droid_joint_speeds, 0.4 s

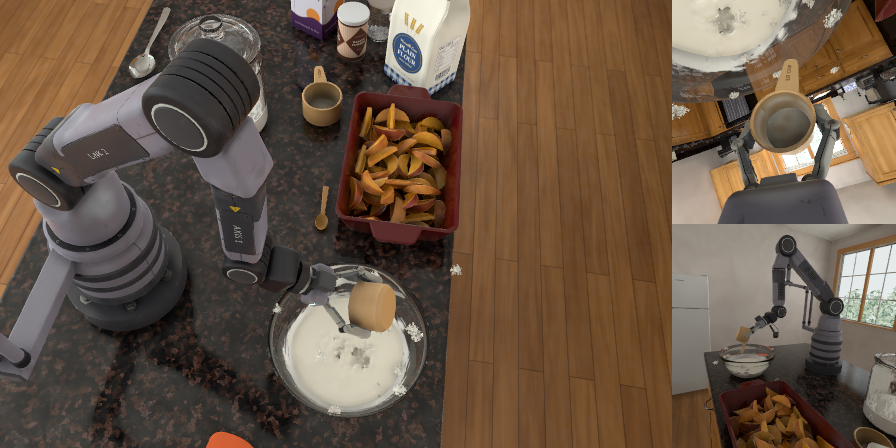R joints 15 43 141 -16 -61 10, 435 -67 194, 84 3 -54, 8 98 17, 67. Camera 425 -421 973, -6 53 -85, 99 16 3

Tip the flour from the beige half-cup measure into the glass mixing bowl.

[-0.53, -0.72, -0.13, 0.35, 2.05, -0.05, 0.38]
